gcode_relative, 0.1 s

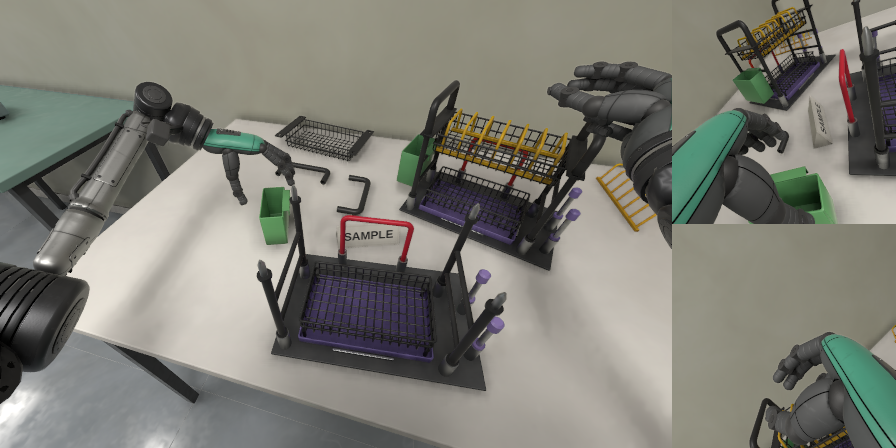R 536 -293 362, 88 48 -6, 48 -86 17, 25, tips 15 27 124, 23 67 125, 6 67 125, -10 40 66, -22 39 59. L 611 138 143, -16 -30 -94, -33 91 -24, 85, tips 15 3 124, 21 -97 125, 4 -96 125, -12 -98 122, -28 -98 106. Base. Head 0 34. Camera 167 0 487, 71 0 -71, 0 -100 0

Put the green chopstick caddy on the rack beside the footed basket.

T2 G91 G1 X5.1 Y0.2 Z-2.5 A0.4 B-3.0 C-2.3 S85.1
